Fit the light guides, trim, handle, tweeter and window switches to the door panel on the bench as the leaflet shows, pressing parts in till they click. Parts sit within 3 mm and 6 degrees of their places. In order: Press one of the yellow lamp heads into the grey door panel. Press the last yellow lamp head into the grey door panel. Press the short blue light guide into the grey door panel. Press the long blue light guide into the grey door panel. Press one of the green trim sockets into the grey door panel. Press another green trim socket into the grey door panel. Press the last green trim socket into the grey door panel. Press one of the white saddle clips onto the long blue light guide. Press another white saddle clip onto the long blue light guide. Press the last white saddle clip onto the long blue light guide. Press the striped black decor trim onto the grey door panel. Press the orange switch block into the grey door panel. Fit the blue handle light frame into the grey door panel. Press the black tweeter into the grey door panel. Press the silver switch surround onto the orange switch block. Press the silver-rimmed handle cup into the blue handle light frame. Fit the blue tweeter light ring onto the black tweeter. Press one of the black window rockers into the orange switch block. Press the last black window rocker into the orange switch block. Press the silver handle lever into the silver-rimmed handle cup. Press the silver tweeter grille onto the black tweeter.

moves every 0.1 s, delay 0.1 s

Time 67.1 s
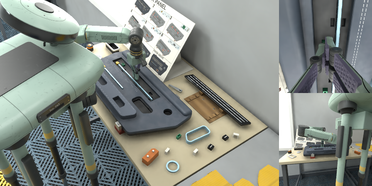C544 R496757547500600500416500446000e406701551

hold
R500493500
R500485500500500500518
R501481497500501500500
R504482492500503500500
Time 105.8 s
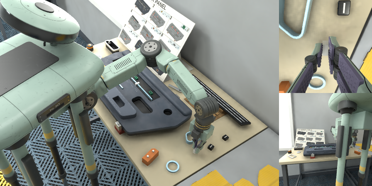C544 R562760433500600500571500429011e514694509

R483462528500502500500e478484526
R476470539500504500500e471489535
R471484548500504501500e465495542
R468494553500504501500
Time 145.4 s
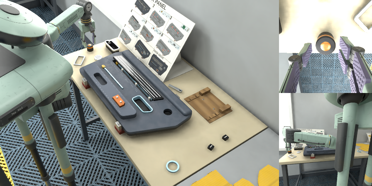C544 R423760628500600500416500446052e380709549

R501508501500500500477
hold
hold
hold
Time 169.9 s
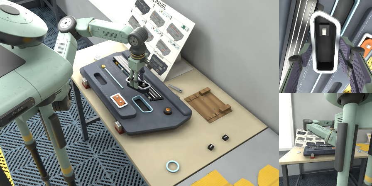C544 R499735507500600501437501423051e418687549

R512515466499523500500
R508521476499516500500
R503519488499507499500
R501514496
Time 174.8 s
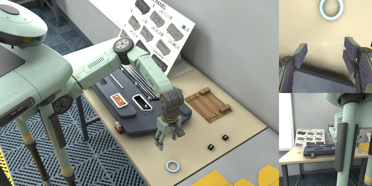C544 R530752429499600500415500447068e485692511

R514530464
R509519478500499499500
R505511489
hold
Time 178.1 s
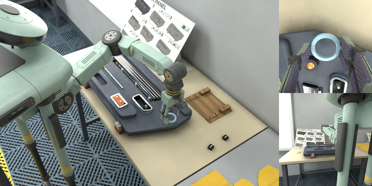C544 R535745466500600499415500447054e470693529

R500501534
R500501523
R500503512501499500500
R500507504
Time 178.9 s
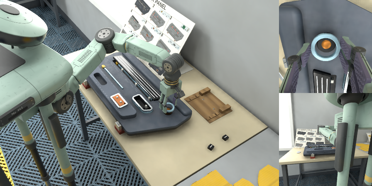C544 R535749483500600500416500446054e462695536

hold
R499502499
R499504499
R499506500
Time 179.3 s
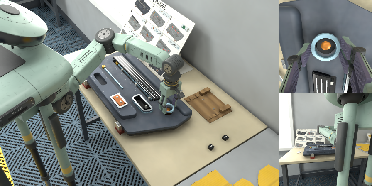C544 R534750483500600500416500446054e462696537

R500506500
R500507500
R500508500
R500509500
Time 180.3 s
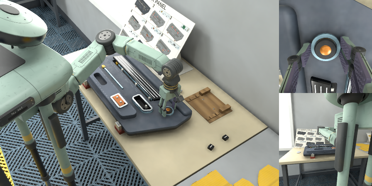C544 R534755483500600500416500446054e462698537

R500501500500500500510
R500501500500500500509
hold
hold
R500496500
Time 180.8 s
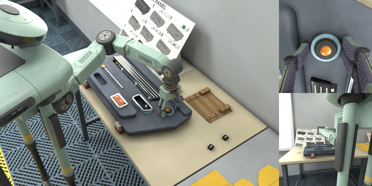C544 R534756483500600500416500446063e462698537

R500488500
R500480500500500500473
R500476500
R504479496
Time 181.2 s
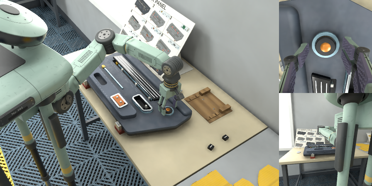C544 R534751483500600500416500446060e462696537

R509489491500499500500
R517497483500498500500
R526500475500496500500
R534500468500495500500
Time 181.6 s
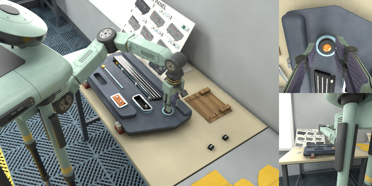C544 R538745479500600500417500445036e466693533

R540500462500494500500
R542502459500493500500
R543504459500493499500
R542510460500494499500
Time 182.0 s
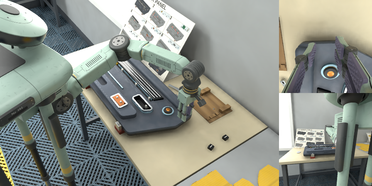C544 R554745464499600499422499438036e482694516

R543519459500494499500
R539528462501494499500
R533532468501495499500
R526529476500496498500
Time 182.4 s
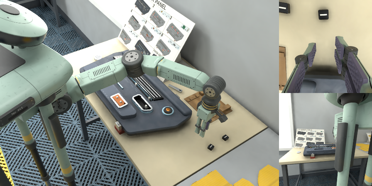C544 R572753447498600500428499431036e495699493

R517520485
R509511492500499499500
R504505497
hold
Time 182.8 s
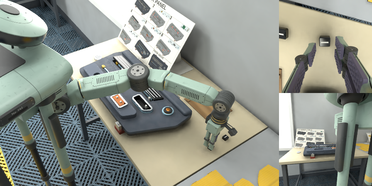C544 R580762439499600500431499428036e500705481

hold
hold
R500504501500500499500
R500509501
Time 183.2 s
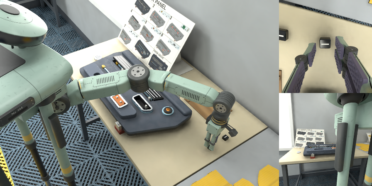C544 R580762439499600500431499428036e500706480

R500512502
R500512501
R500510500
R500506500500500499477
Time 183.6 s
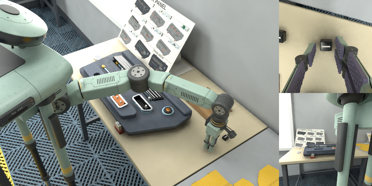C544 R580767440500600500431500428036e500708482

R500503500
hold
hold
hold
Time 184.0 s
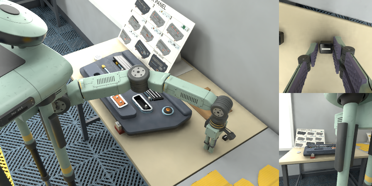C544 R580768440501600500431501428025e500708483

hold
hold
hold
R500498500
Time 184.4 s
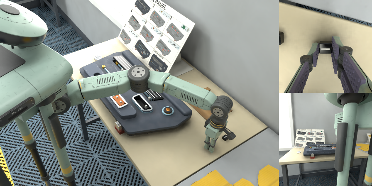C544 R580768440501600500431501428023e500708483

R500492500
R499483501500499500500
R492470504500497500500
R484460509500494501500
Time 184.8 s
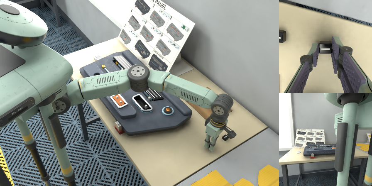C544 R580765440501600500431501428023e500707483

R472455516500490501500
R462457521500487501500
R453466526500483501500
R449477529500481501500
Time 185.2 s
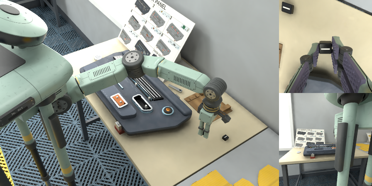C544 R569747446502600500442501419023e493695496

R446489530500481501500e465487552
R445496530499481502500
R445500531499480502500
R445501531499480502500
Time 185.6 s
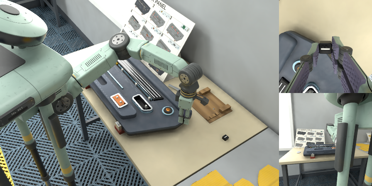C544 R547741458502600500466501406023e478688518

R444501530500480502500e459506541
R445500529500480502500e459510537
R446501531500480501500
R447500530500481501500
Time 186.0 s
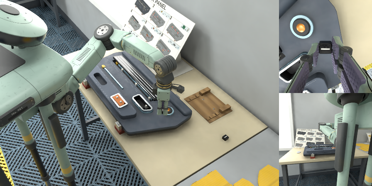C544 R523741471501600500494500400023e460689535

R446500529499481502500
R445501530499480502500
R446500530500480501500
R446500530500480501500e434504514
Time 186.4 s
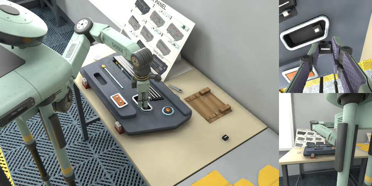C544 R500741483501600500522500403023e435687546

R451500527500482501500
R457501524499484502500
R468501518499488501500
R478501512500492501500
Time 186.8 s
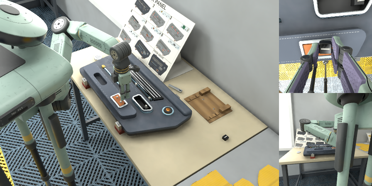C544 R479741495501600500547500412023e408689550

R489504506
R496506502500499501500
R499505501
hold
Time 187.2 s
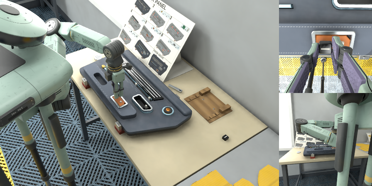C544 R473742498500600500554500416023e400690550

hold
hold
R500502499
R500504499
R500505500
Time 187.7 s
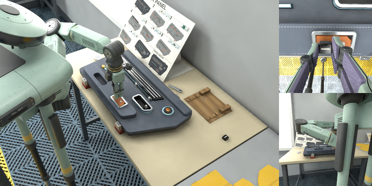C544 R473743498500600500554500416023e399691550

R501506500
R501507500
R500508500
R500511500500500499500
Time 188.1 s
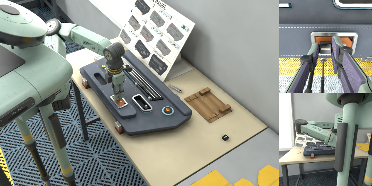C544 R473745498500600500554500416023e400691550

R500509500
R501509500
R501508500
R501503500
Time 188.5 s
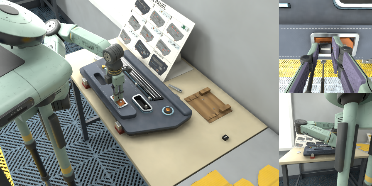C544 R473747498501600501554500416023e399692550

R500498500
R500497499
hold
hold
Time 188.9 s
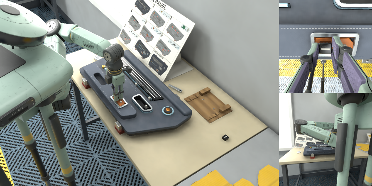C544 R473747498501600501554500416023e399692550

R501497500499500500510
R500497500499500500509
hold
hold
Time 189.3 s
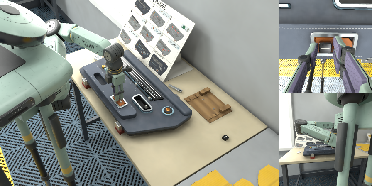C544 R473746498501600500554500416032e399692550

R500496500
R500489500
R500485500
R501483500e502495499
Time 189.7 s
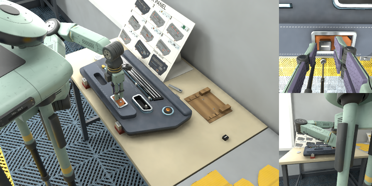C544 R473743498501600500554500416033e399691550

R500487500e503497499
R500494500
R500499500
hold
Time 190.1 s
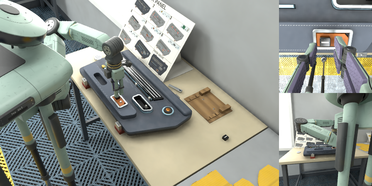C544 R473738498501600500554500416033e399689549

hold
B500497500
B498491500
B496482500
B494473500
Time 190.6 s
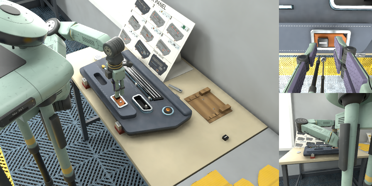C544 R474738496501600500554499416033e400689548

B493467501
B492464501
B492466500
B493470500
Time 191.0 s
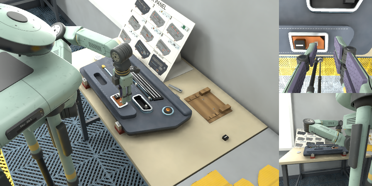C544 R483738485501600500554499416033e408689538

B494477500
B497486500
hold
hold
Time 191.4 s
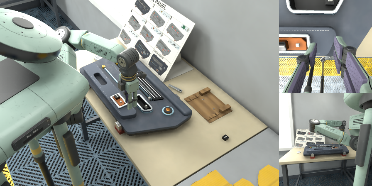C544 R489738478500600500554500416033e415689530

hold
hold
hold
hold
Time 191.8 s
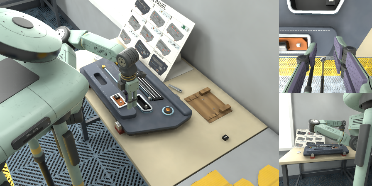C544 R489738478501600500554500416033e415689530

R505499499
R513499497
R525499494
R535500491
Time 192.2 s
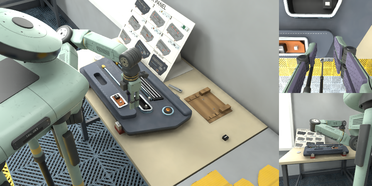C544 R492738478500600500554500416033e418688530

R547500489500499500500e551490496
R554500487e562505497
R559500485e565510494
R560500485e560504487
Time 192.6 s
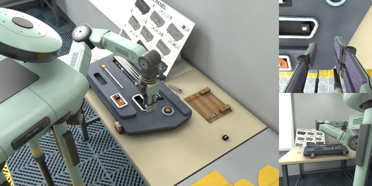C544 R513738473500600500555500416033e439686529

R558500486500499499500e554499482
R558500486
R559500486
R561500485
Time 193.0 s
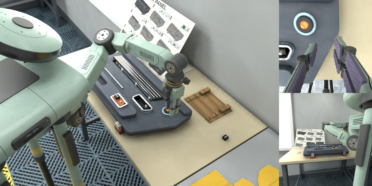C544 R538738467499600499555500417033e463687522

R559501485501499499500
R558504486
R559512486
R560521486
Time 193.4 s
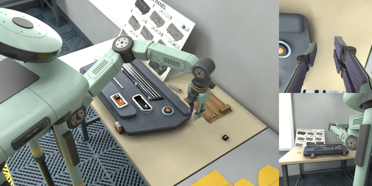C544 R564739461499600500556501417032e484688509

R559530486500499498500
R558536486
R552538488
R543535490
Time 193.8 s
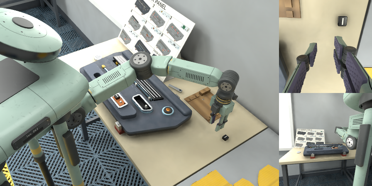C544 R588752455499600499557500418033e503697491

R529525494
R517516496
R508508499501499499500
hold
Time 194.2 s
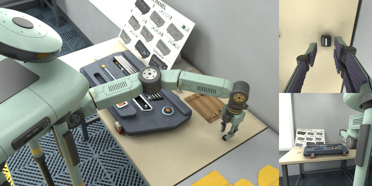C544 R599762452500600500557500418033e512705476

R501500500
hold
hold
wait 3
R499500500
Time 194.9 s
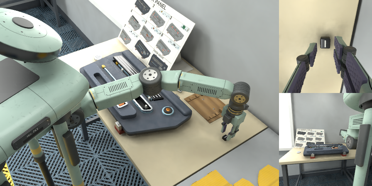C544 R599762453500600500558500418033e512705475

hold
hold
hold
R501505500499500500500
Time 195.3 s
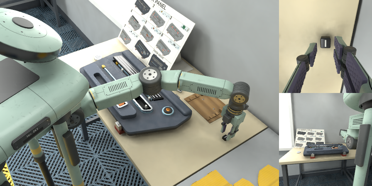C544 R599762453500600500558500418033e512705476

R501510500
R500514500
R500513500
R500510501
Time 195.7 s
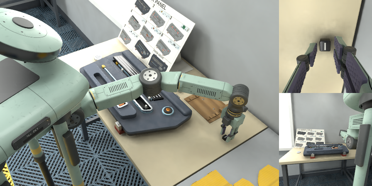C544 R599766452500600499558500418033e512707476

R500507500500501500479
hold
R500501500500500500500
hold
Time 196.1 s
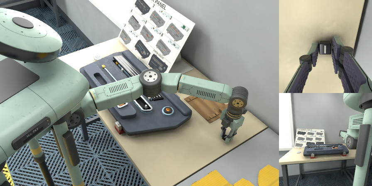C544 R599768452500600499557500418022e512709476

hold
hold
R500498500
R499492500
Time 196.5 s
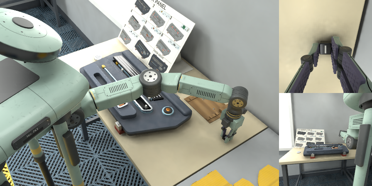C544 R599768453500600499557500418022e512709476

R498483501500501500500
R491470503500503500500
R482460506500507500500
R469455510500512500500
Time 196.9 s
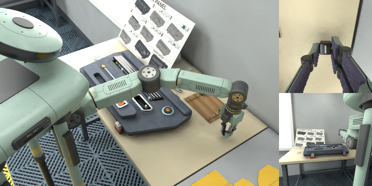C544 R597759453500600500555500416021e511705478

R457454514500516501500
R446459518500520501500
R441468519499523502500
R438480520499524502500
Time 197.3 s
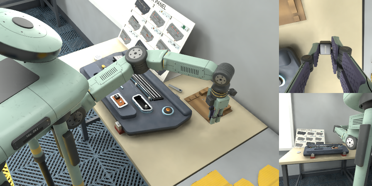C544 R578741459502600500532500405021e498693495

R438492520500524502500
R439498520500523502500
R438500520500524502500
R438500519499524501500
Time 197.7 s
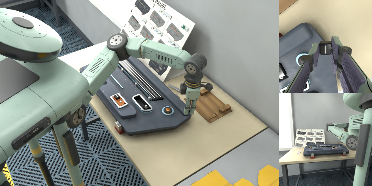C544 R551737468501600500498500400021e478689514

R438501520499524501500
R437501520500524501500
R438500520500524502500
R439500519500523502500e442508517
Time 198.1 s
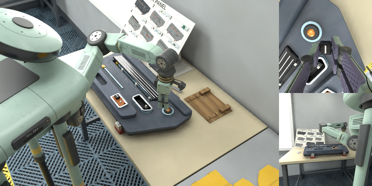C544 R525737476502600500463501407021e455692527

R437500520500524502500e434504513
R438500520500524501500e431502506
R439500520499524501500e428504501
R444501518499521502500e432501494
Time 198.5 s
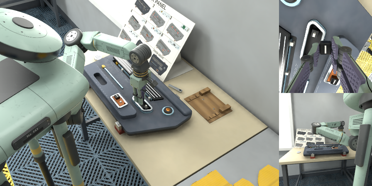C544 R499737484502600500434501425021e428694532

R450501516500519502500e437501490
R462505511500515501500e451501488
R475510507500510501500e464500490
R488512504500505501500e481499494
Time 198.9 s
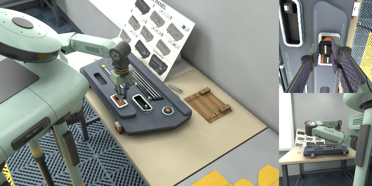C544 R480739490501600500417501444021e401695529

R496511502
R499507501
hold
hold
